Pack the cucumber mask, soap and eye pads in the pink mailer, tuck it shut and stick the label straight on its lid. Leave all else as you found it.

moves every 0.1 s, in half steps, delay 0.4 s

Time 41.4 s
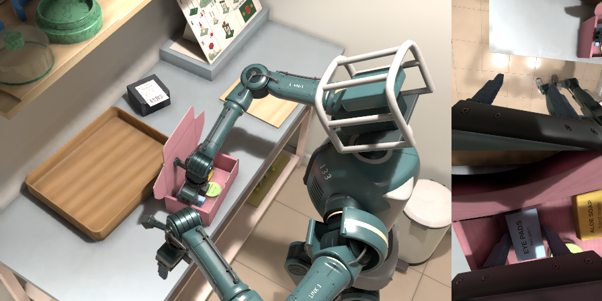C552 R474862485481598509542500591063e526779534 L473801398486598511562500578086e525748331

R500418503e505452512 Le500502500
R502412506e509450516
R509416514500498500505e515452524
R521428537500496497500
R535440560500492497508
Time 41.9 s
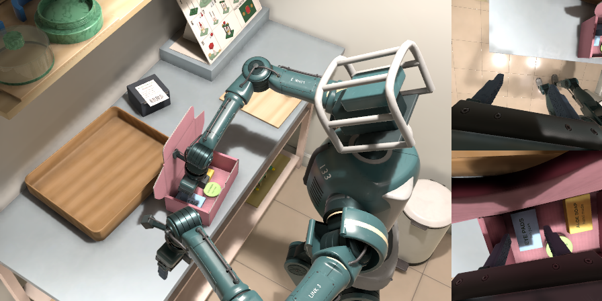C552 R474850485481598509542500591063e526774536 L473801398487598511562500578086e525748331

R542450574499490498500
R547458581499490498505
R549460582500488497500e572480567
R549460582500488497505e579480562
R549460582500488497500
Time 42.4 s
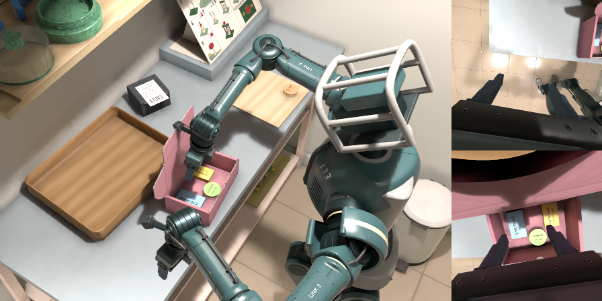C552 R480830495482598508538500593073e533761546 L473801398487598511562499578086e525748331

R546462579500490497503
R536470564500492497500
R526478543500494497500
R514490522
R504498507
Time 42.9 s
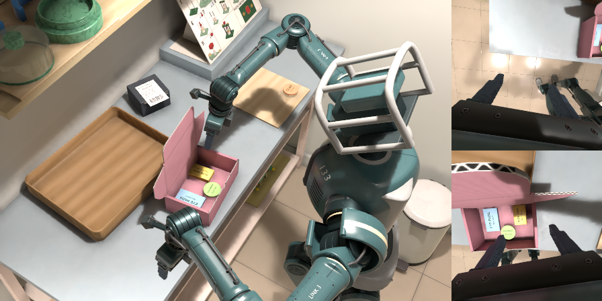C552 R493818517482598505527500596087e554757565 L473801398487598511562500578086e525749331

hold
hold
B500501499
B497505491
B492513478
B488521464
